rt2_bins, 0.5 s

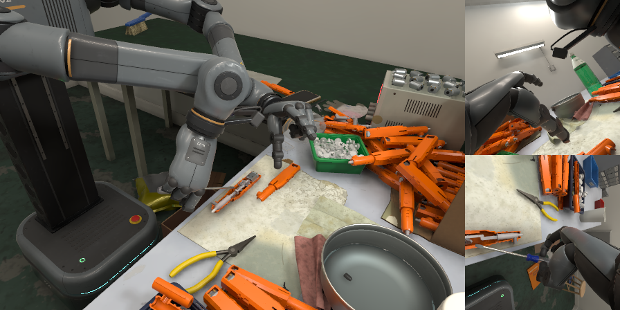R 626 -79 796, -56 1 -83, 49 -81 -34, 1, tips 16 33 107, 25 56 108, 6 45 63, -14 43 57. L 774 102 852, 69 -49 -53, -52 18 -84, 73, tips 33 14 121, 30 -110 121, 6 -40 65, -13 -38 59. Camera 956 -388 1192, -46 67 -57, 82 58 2

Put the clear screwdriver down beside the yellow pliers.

0 126 130 131 124 123 123 255 128 128 128 128 128 128 128 128 128 128 128 128 128 128 128 128 128 128 60 128 128 128 128 128 128 128 128 128 128 128 128
